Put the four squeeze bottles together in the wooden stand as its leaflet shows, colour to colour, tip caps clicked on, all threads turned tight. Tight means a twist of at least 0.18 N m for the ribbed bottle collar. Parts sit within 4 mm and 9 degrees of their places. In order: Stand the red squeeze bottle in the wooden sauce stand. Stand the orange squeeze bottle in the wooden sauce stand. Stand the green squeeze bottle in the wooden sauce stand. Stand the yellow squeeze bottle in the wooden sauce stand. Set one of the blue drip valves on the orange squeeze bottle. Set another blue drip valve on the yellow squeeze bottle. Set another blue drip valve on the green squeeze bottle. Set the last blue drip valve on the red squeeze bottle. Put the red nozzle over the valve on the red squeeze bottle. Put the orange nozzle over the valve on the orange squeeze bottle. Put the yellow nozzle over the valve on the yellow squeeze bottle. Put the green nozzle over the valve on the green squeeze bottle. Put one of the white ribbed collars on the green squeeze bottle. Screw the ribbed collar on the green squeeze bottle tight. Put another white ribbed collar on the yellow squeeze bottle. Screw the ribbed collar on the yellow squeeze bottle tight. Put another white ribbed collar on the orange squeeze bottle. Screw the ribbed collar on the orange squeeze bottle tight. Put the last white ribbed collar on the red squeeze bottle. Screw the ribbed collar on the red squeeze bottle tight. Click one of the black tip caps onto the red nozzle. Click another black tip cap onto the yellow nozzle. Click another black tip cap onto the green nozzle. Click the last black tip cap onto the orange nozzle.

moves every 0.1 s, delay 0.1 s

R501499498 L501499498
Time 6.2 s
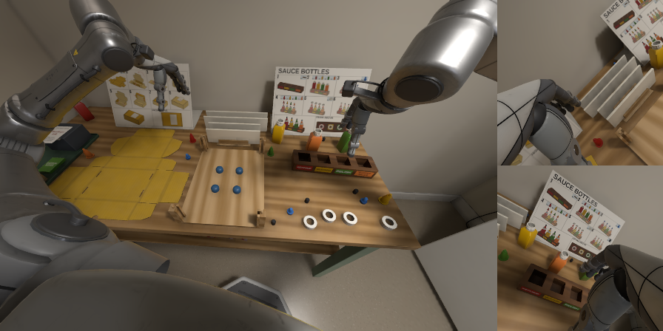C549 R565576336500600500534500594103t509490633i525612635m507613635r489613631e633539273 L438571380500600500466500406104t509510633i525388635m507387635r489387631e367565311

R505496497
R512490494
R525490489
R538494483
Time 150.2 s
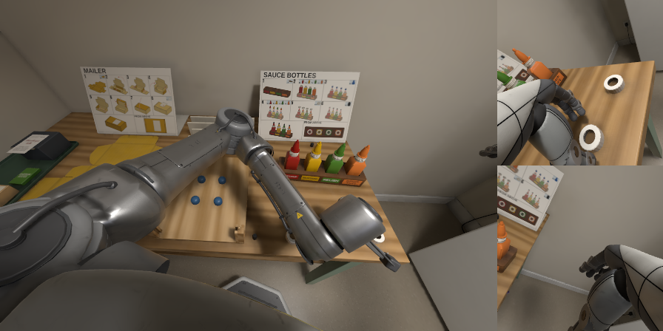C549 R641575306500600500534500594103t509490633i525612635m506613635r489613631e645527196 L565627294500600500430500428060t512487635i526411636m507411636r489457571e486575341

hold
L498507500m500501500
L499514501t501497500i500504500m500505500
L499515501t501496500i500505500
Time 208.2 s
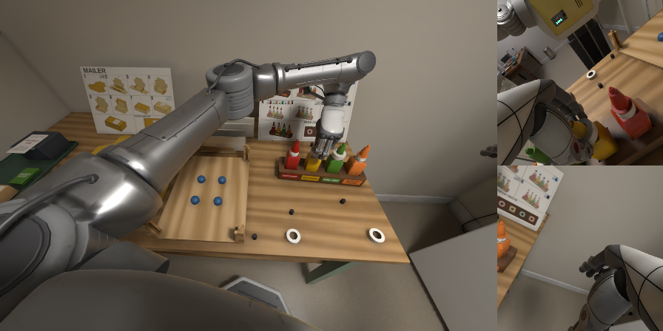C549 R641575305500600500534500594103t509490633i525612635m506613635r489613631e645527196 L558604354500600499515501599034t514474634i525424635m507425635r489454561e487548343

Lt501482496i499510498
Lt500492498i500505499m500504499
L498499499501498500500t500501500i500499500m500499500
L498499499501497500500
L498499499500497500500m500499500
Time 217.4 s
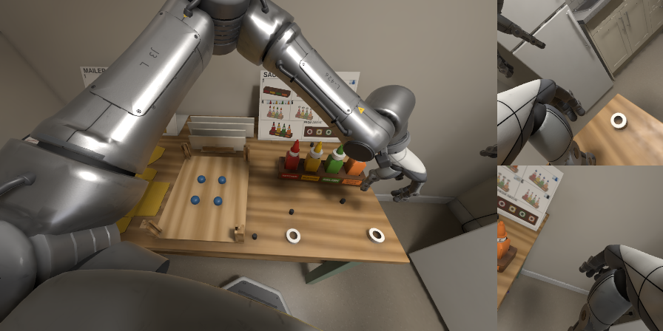C549 R641575306500600500534500594103t509490633i525612635m506613635r489613631e645527196 L587600304498600500402498520060t512487634i525411635m506411635r489456572e488513335

L514528474500481498500
L513534476500482498500
L510539481500483499500
L506539488501485499500e520545497
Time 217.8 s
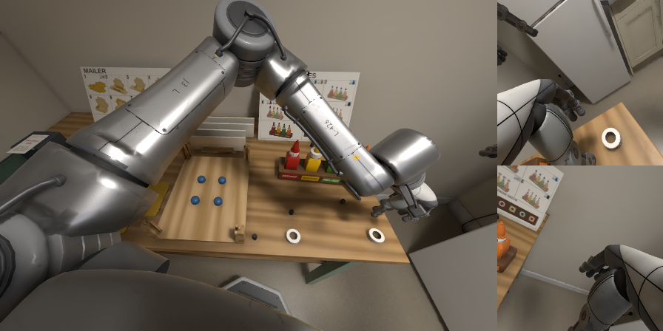C549 R641576306500600500534500594103t509490633i525612635m506613635r489613631e645527196 L594615293499600499400499491060t512487634i525411635m506411635r489456572e497532336

L502535494501489499500e514536497
L499527497500494499500e509526497
L498517499e505517498
L498507500e501509500
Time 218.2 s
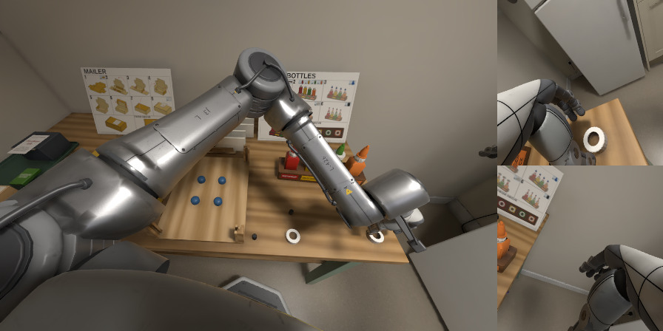C549 R641576306500600500534500594103t509490633i525612635m506613635r489613631e645527196 L594626291500600499402500480060t512487634i525411635m506411635r489456572e501543335

hold
hold
L499499499
L499503499t501496500i500503500m500504500
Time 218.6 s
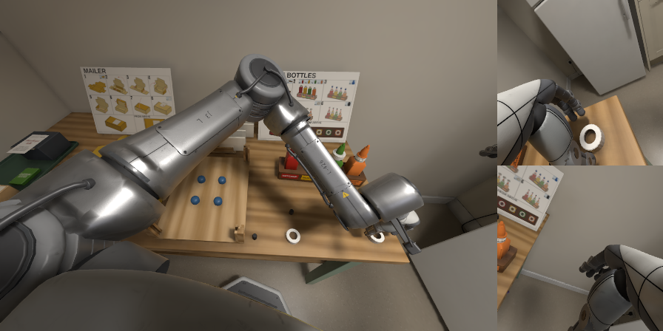C549 R641575306500600500534500594103t509490633i525612635m506613635r489613631e645527196 L594627291500600500402500481060t512487634i525412635m506411635r489456572e501544335

L499510499t501495500i500505500m500505500
L499513499t501495500i500505500m500505500
L499512499t501496500i500505500m500505500
L499508499t501496500i500505500m500505500
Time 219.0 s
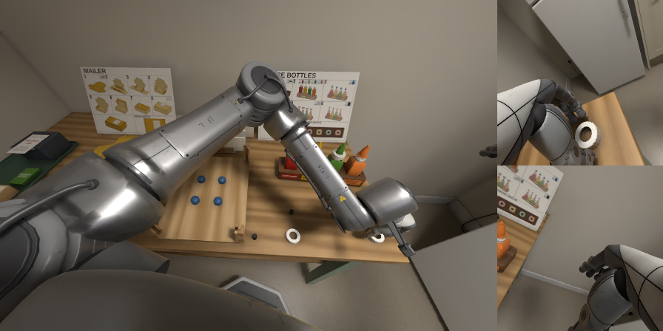C549 R641576306500600500534500594103t509490633i525612635m506613635r489613631e645527196 L594632291500600499402500481049t513482634i525417635m506417635r489456572e501548335

Li500505500m500505500
Lt501497500i500505500m500505500
Lt501497500i500505500m500505500
Lt501497500i500505500m500505500
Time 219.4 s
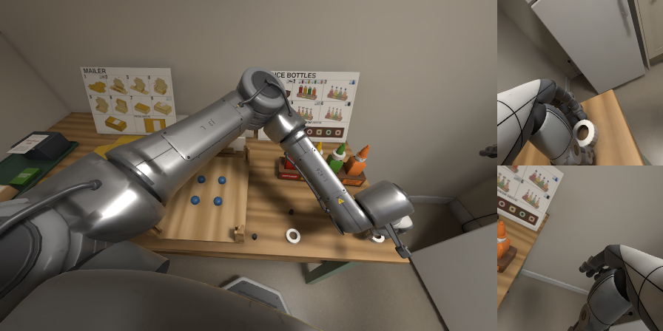C549 R641575306500600500534500594103t509490633i525612635m506613635r489613631e645527196 L594633291500600500402500481039t514478634i525423636m506424636r489456572e501549335

Lt501496500i500505500m500505500
Lt500501500i500500499m500502500
Lt500493499i500503499m500503499r500500499
Lt501486497i499506498m500505497r500500497
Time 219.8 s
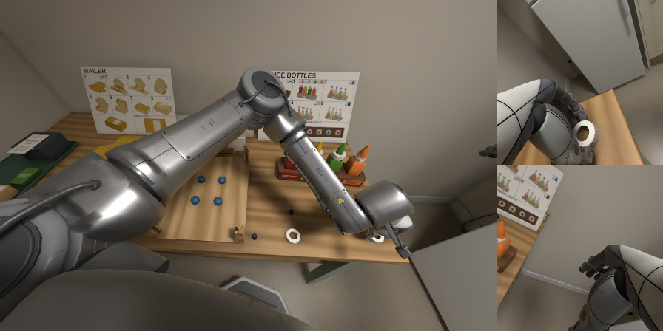C549 R641575306500600500534500594103t509490633i525612635m506613635r489613631e645527196 L595633291500600500402500481037t514479634i526425635m506426636r489456571e501549335

Lt502480496i499509499m500508497
Lt501481496i499509498m500508497r500500497
L499492500500499500500t501482496i499510498m500509497r500500497
L499479500500497500500t501482496r500500497
